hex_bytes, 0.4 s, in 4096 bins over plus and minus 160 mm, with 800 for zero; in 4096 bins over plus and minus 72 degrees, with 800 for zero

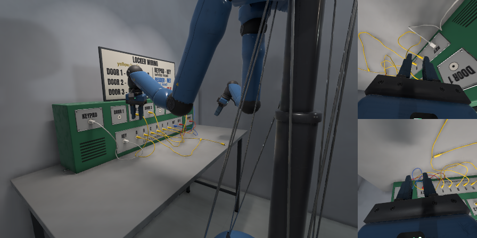R 277 169 1193, -42 88 21, -45 0 -89, 29. L -222 128 853, -7 97 22, -98 -11 17, 30. Base. Camera 1157, 0 17 99, 100 2 0

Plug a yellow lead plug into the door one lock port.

800800800800800800B075BA4789948DB81CB5FAEE800800800
